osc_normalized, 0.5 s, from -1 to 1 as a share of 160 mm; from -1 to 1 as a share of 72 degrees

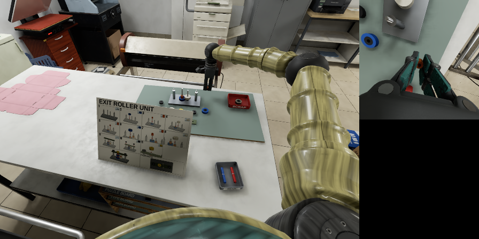R 881 -568 88, 0 0 -100, 85 -53 0, 13. Base. Head -24 46. Camera 125 -35 725, 64 -28 -72, -41 -91 0

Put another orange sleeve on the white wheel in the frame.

[0.033, 0.555, 0.330, 0.000, 0.000, 0.000, 1.00, 0.000, 0.000, 0.000, 0.000, 0.000]
